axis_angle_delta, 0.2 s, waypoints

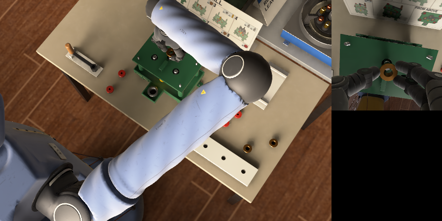R 697 -67 1017, -1 0 -100, 10 -99 0, 26, tips 0 -24 176, 15 25 178, -15 23 177. Base. Camera 196 -504 2509, 19 20 -96, 59 -81 -5

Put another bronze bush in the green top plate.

position: -0.1 0.2 -1.0; rotation: -0.02 0.02 -1.00 0.4; gripper: 1.1; thumb: 0.0 1.0 -0.3; index: 0.0 -0.9 -0.3; middle: 0.0 -0.8 -0.2
base: 0.0 0.1 0.0
